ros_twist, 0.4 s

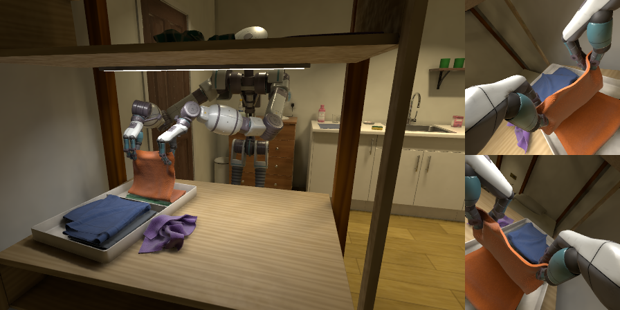R 783 -408 1036, 9 -1 -100, 100 4 9, 0, tips 24 50 154, 30 67 156, 8 60 155. L 806 -214 1034, 8 -1 -100, -90 42 -8, 0, tips 21 -48 154, 28 -66 155, 7 -62 155. Base. Camera 1846 365 1383, -93 -25 -27, -26 97 0

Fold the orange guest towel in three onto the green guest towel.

right_twist: {linear: {x: -0.054, y: 0.009, z: -0.042}, angular: {x: 0.01, y: 0.05, z: 0.00}}
right_gripper: {position: 0.000}
right_thumb: {thumb_x: 0.000, thumb_y: 0.000, thumb_z: 0.000}
right_index: {index_x: 0.000, index_y: 0.000, index_z: 0.000}
right_middle: {middle_x: 0.000, middle_y: 0.000, middle_z: 0.000}
left_twist: {linear: {x: -0.053, y: 0.009, z: -0.041}, angular: {x: 0.01, y: 0.04, z: 0.00}}
left_gripper: {position: 0.000}
left_thumb: {thumb_x: 0.000, thumb_y: 0.000, thumb_z: 0.000}
left_index: {index_x: 0.000, index_y: 0.000, index_z: 0.000}
left_middle: {middle_x: 0.000, middle_y: 0.000, middle_z: 0.000}
cmd_vel: {linear: {x: 0.000, y: 0.000}, angular: {z: 0.000}}
